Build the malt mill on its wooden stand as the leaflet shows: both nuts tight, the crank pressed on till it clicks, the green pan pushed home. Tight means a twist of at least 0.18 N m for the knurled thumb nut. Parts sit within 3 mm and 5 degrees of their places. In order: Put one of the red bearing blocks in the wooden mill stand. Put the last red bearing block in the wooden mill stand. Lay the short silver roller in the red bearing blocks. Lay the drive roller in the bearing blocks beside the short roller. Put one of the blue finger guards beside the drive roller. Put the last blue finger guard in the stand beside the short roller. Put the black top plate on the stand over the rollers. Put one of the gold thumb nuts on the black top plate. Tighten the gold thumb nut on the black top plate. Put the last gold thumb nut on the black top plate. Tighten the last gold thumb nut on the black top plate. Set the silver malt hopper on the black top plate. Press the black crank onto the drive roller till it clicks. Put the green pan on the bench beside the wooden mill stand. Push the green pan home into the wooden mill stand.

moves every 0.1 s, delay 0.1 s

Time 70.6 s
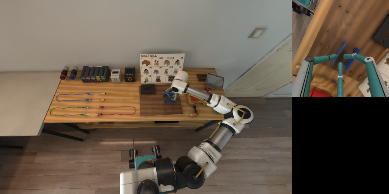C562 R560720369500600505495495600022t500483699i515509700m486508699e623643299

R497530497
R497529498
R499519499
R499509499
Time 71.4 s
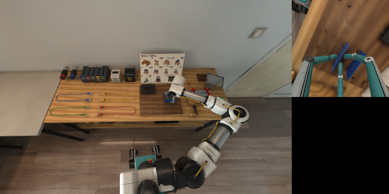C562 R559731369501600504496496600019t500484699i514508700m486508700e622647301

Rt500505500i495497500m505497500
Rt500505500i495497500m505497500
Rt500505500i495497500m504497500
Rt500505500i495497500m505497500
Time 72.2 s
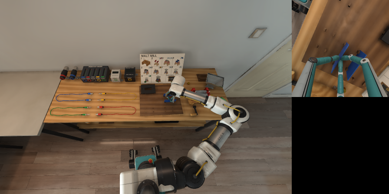C562 R559731369501600504496496600003t500490699i507504700m495503700e622647301

Rt500545476i448470461m549471462
R499497499
R499492499t500541478
R499485499
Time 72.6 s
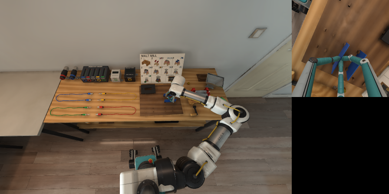C562 R559731369501600504496496600000t500494698i504503699m498503699e622647300

R499480498
R499479499e500492499
R499484499e500493499
hold
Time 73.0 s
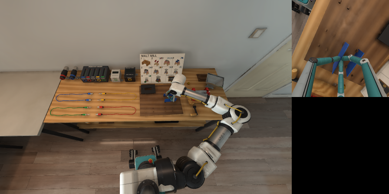C562 R559724369501600505496495600000t500494698i504503699m498504698e622644300

hold
hold
hold
R503484499
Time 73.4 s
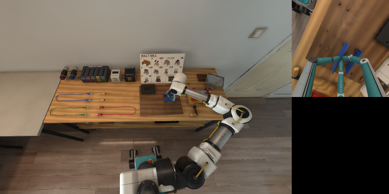C562 R559723369501600504496496600000t500494698i504503699m498504698e622644300

R508469499
R522456498500501500500
R536452498500502500500
R550454497
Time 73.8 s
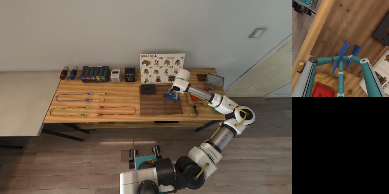C562 R566711369501600505497495600000t500494698i504503699m498504698e625641296

R558459498500502500500
R562466497501502499500e519499471
R563471498501502499500e518500471
R563475497501502500500
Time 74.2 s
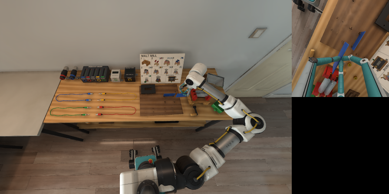C562 R586699368501600505499495600000t500494698i504503699m498504698e632641286

R563479497501502500500
R565482497501502500500
R567485497501502500500
R567491497502502500500
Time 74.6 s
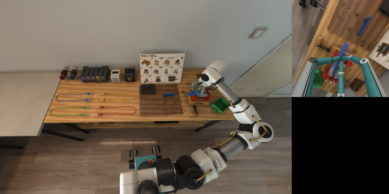C562 R609693368500600507502493600000t500494698i504503699m498504698e636643278

R563500497
R546512497501501499500
R526521498
R509518499
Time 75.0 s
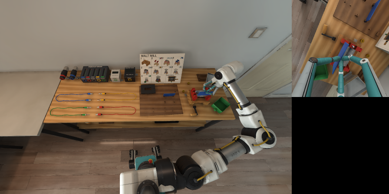C562 R626696367500600508503492600000t500494698i504503699m498504698e639646273

R502510499
hold
hold
hold
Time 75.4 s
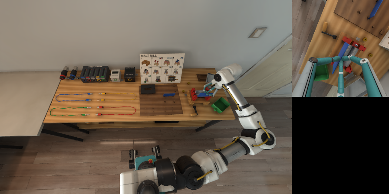C562 R627699367501600508503492600000t500494698i504503699m498504698e639647272

hold
hold
R498498499
hold
R498498499
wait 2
R497500498501501498500
R496503498502501495500
R496505498
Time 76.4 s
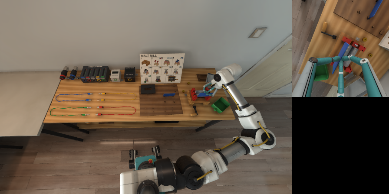C562 R626699367502600508503492600000t500494698i504503699m498504698e639648272

R497505498
R498504498
R498502498
R498501499501500501500
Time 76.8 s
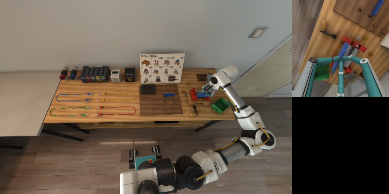C562 R626701367505599509504490599000t500494698i504503699m498504698e639648271

R500502499501500503500
R502503499500500504500
R503503499500500504500
R501502499500500503500
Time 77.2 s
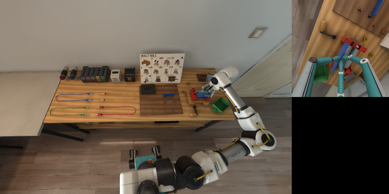C562 R626703367502600510504490599000t500494698i504503699m498504698e640649270

hold
hold
hold
R499508498
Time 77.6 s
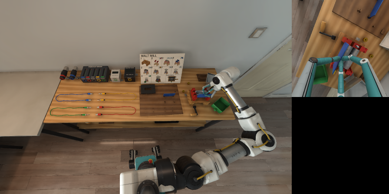C562 R626703367500600510504490599000t500494698i504503699m498504698e640649270

R500517498
R500524498501500500500e502503496
R499524499
R499519499
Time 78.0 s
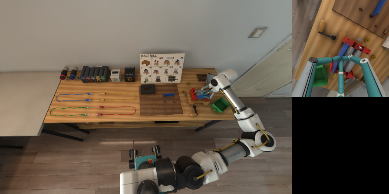C562 R626711368500599510504490599000t500494698i504503699m498504698e640651269

R499515498
R499511499
R499508499
R499505498
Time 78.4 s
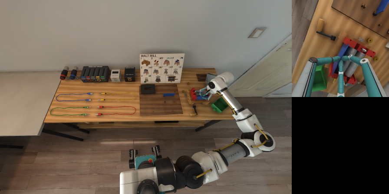C562 R626716368500599511504489599000t500494698i504503699m498504698e641652269

hold
hold
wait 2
Rt500521491i472483485m526484485
Rt500499500i500500501m500500501
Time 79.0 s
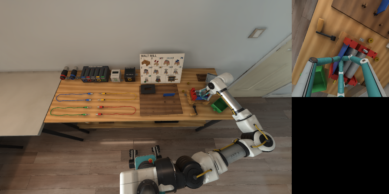C562 R626717368500599511504489599000t500494698i504504699m498504699e641652269

Ri501500500m499500500
R499500499t500499500i501500500m499500500
Rt500499500i501500499m499500499
Rt500498499i502501499m499500499
Rt500497499i503501499m498501499
Ri504502500
Rt500500501
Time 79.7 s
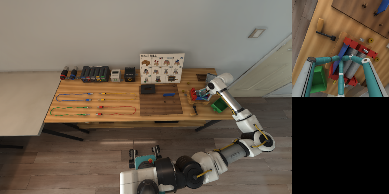C562 R626717368500599511504489599005t500490697i507505698m495506698e641652269

Rt500502500m498500500
R499493498t500503500i503501501
R499483497m499500501
R493473493t500498501i506502501m496501501
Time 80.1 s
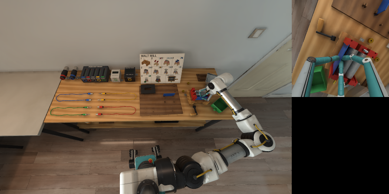C562 R626717368500599511504489599007t500491697i510506699m493507698e641652269

R482468488499499500500t500496502i503501501m495500501
R467471489t500495502i502501500m496501500
R452478497498498499500t500496501m498500500
R443486506m499501500
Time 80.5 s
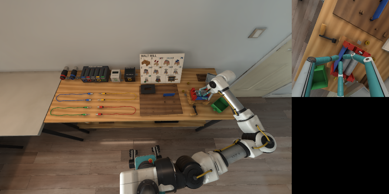C562 R619707365500599510503490599015t500487699i513508700m488507699e640650270

R440493512498498499500t500498500m499500500
R440497515498498500500t500498500i501501500m498501500
R440501517498498500500
R439504519498499500500i502501500
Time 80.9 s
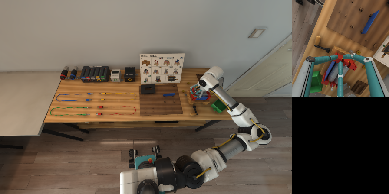C562 R600705369501600508501492600018t500484699i513508699m487508699e635647282

R438506521498499500500t500499500i501500500m499500500e473480541
R438508523499498500500t500499500i501500500m499500500e470479539
R438510523e467482539
R440513523500498500500
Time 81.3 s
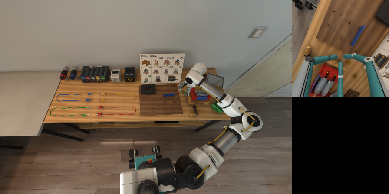C562 R579707376501600505499495600021t500483699i515508699m485508699e625640295

R442518522500498500500
R452523518
R467526512
R483522505501499501500
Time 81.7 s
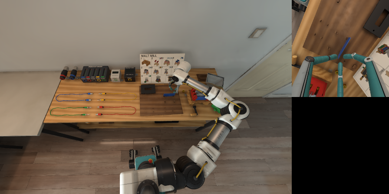C562 R561714384501600505497495600021t500483699i515508699m485508699e615641307

R494513501
R498505499
hold
hold
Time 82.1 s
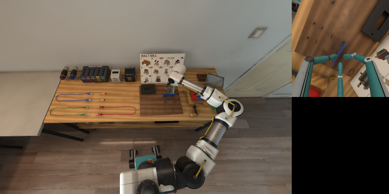C562 R558719385501600505496495600021t500483699i515508699m485508699e614642308

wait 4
R500499499
hold
hold
hold
R499510499500500499500
R499522499499500499500
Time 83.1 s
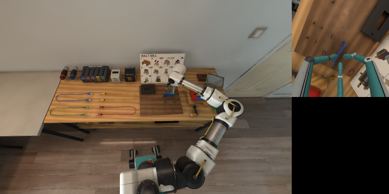C562 R559719385500600505496495600021t500483699i515508699m485508699e614643308

R499530499e497511505
R499529499e497510505
R499518499
hold
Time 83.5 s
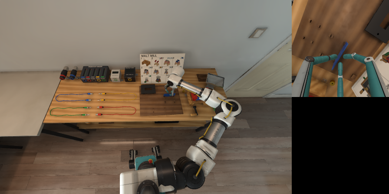C562 R559728384501600504496496600021t500483699i515508699m485508699e613645308

R499501498
Rt500502500i498499500m502499500
Rt500505500i496498500m504498500
R499499499i496498500
